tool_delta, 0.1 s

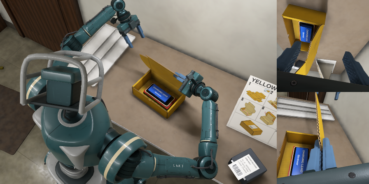R 139 1112 795, -57 34 75, 58 -48 66, 2. L -52 1124 1032, 40 84 -36, 67 0 74, 80. Base. Camera 1366, -3 84 54, 100 4 0

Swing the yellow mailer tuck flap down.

R501485500488500472498 L500500500 B500500500
